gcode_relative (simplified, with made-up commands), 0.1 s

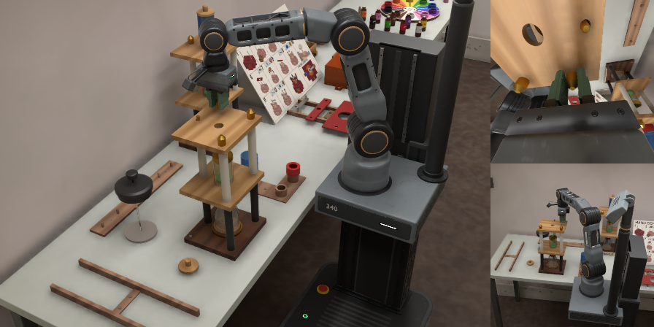R 302 -341 1214, -2 1 -100, 2 -100 -2, 19. Base. Camera 1491 477 2006, -70 -44 -57, -51 86 -3

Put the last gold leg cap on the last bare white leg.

G91 G1 X7.7 Y-2.5 Z4.3 A0.0 B0.0 C0.0 S0.0
